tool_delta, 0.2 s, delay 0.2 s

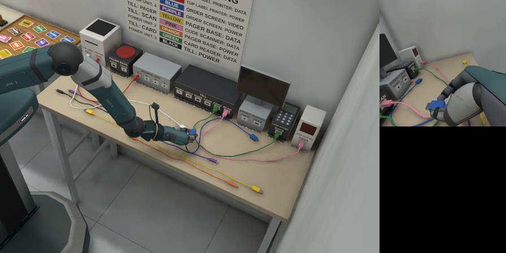R 80 1121 985, 57 52 64, 75 -2 -66, 5, tips 15 33 124, 15 61 125, 6 45 64. Base. Camera 2039, 5 74 67, 100 -6 0

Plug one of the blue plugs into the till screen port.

R500500500500500500495t500505498i501495498m500500502 B470500500
